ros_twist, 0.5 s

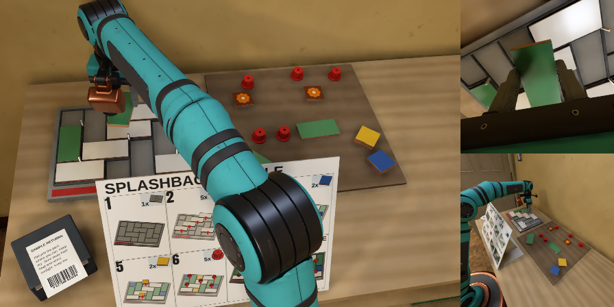R 862 198 96, -3 -3 -100, -37 -93 4, 49. Base. Camera 111 231 884, 54 -24 -81, -32 -95 6

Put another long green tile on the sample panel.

twist: {linear: {x: 0.029, y: 0.092, z: -0.051}, angular: {x: 0.00, y: 0.00, z: 0.23}}
gripper: {position: 0.040}
cmd_vel: {linear: {x: 0.000, y: 0.000}, angular: {z: 0.000}}
